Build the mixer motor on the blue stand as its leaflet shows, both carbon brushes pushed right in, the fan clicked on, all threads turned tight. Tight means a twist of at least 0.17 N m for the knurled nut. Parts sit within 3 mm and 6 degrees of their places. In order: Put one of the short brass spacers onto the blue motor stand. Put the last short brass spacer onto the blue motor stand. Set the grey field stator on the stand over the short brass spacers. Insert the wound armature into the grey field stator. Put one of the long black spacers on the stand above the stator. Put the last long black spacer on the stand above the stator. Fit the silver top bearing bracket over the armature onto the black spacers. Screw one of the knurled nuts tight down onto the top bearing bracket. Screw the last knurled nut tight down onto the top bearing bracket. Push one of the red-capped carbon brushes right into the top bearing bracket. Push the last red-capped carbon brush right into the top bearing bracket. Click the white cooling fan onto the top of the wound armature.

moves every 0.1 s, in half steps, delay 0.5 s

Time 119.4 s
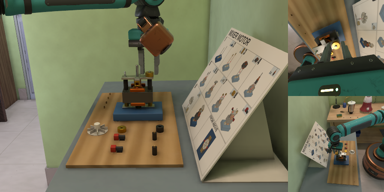C520 R502559461500600499598500482031

R481464478500484500512
R474486467500472500500
R470504460500462500500
R468516458500456500500
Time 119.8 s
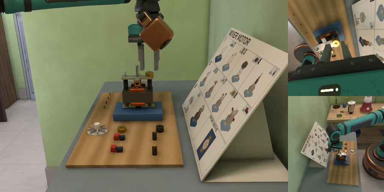C520 R502554460500600500598500482031

R466520457500454500500
R468526458500452500500
R468526458500452500500
R470528460501452498500
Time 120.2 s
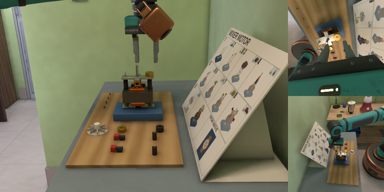C520 R499550457500600500600500492043

R470530460501452498500
R470532462501452498500
R470534462500452500500
R472534464500452500500
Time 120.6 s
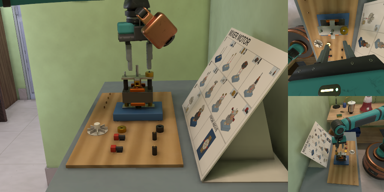C520 R494554451500600500598500518043

R472536464500452500500
R473538465500452500500
R474540467500452500500
R477544470500452500500
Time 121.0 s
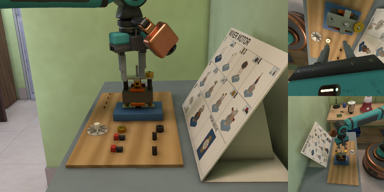C520 R489559444500600500590499545043

R479546474500452500500
R480546476501452498500
R483548479501452498500
R485550483500452500500
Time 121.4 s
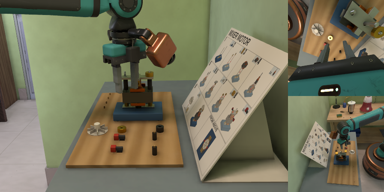C520 R485566439500600500574500567043

R490552486498456499500
R494556491500468500500
R496558495501482498500
R497550498500492500500
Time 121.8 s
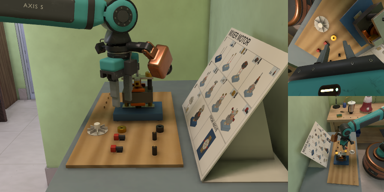C520 R482575435500600501550499587043

R498536499
R498518499
hold
hold
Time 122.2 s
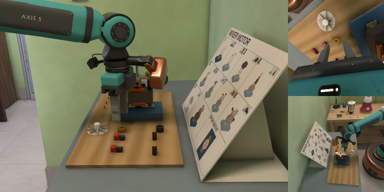C520 R481583433500600500531500595043

hold
R498506499
R500512500
R500516500
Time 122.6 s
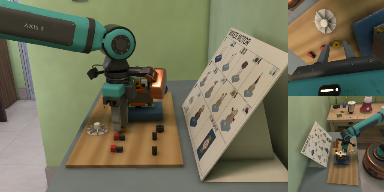C520 R480589433500600500529500596043

R502512501
R500506500
hold
hold
R498498499500500500460
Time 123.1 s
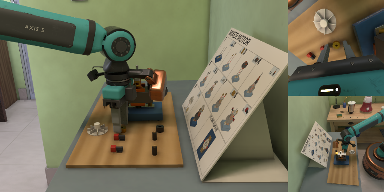C520 R481591433500600500529500596043

R498498499500500500460
R498498499500500500467
hold
R499490497
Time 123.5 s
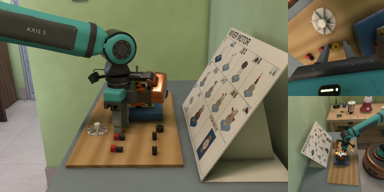C520 R481592433500600500529500596043

R499478497
R498462499501494498500
R497452501501480498500
R497448501500466500500
R499448502500456500500
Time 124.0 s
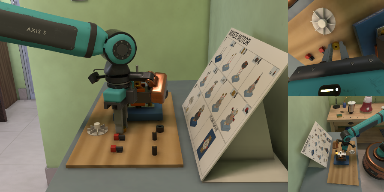C520 R481592433500600500529500596022

R499448504500452500500
R498448506500450500500
R499450509500450500500
R499450512500450500500
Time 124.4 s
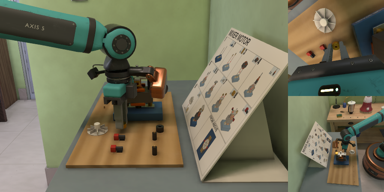C520 R481588433500600500526500597022

R499452512500450500500
R500452514500450500500
R499454516500450500500
R501454520502450501500
